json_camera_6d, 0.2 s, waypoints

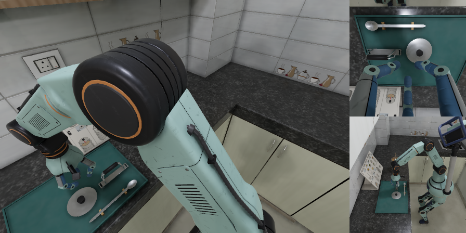R -331 208 542, 1 74 67, -95 22 -22, 36, tips 0 -27 147, 22 13 146, -22 13 146. Base. Camera 656, 0 -75 -67
{"arm": {"position": [-0.331, 0.208, 0.542], "rotation": [0.311, 0.635, -0.707, -0.950, 0.218, -0.222], "gripper": 0.036, "thumb": [0.000, -0.027, 0.147], "index": [0.022, 0.013, 0.146], "middle": [-0.022, 0.013, 0.146]}, "base": [0.000, 0.000, 0.000]}

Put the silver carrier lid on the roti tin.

{"arm": {"position": [-0.353, 0.258, 0.548], "rotation": [0.312, 0.634, -0.708, -0.950, 0.212, -0.229], "gripper": 0.038, "thumb": [0.000, -0.027, 0.147], "index": [0.023, 0.013, 0.147], "middle": [-0.023, 0.014, 0.147]}, "base": [0.000, 0.000, 0.000]}
